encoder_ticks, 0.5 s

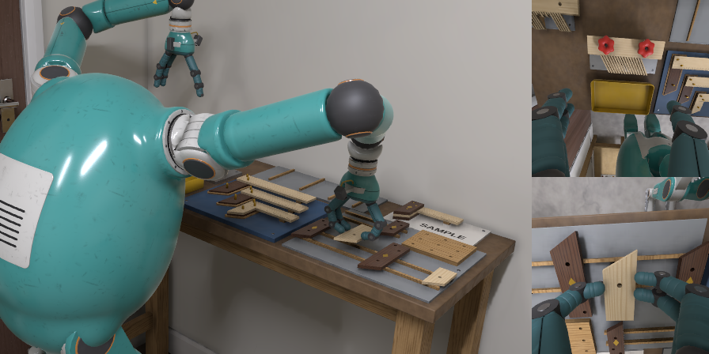R joints 62 119 -54 126 106 -67 -60, 340 -423 32, -1 2 -100, 2 100 2, 35, tips 0 -28 130, 12 25 131, -12 24 131. L joints 122 74 -66 106 -65 106 -25, 438 198 237, 0 0 -100, 0 -100 0, 126, tips 0 75 145, 12 -74 147, -12 -74 147. Torso joints 418. Base. Camera -854 -1062 640, 76 56 -34, 61 -79 5
2757,3401,1432,3484,3251,1288,1361,35,0,-28,130,12,25,131,-12,24,131,3437,2889,1301,3258,1307,3251,1762,126,0,75,145,12,-74,147,-12,-74,147,418,0,0,2048

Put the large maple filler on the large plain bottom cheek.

2895,3206,1482,3558,3196,1118,1635,20,0,-19,127,12,18,128,-12,17,128,3439,2890,1302,3259,1307,3252,1762,126,0,75,145,12,-74,147,-12,-74,147,418,0,0,2048
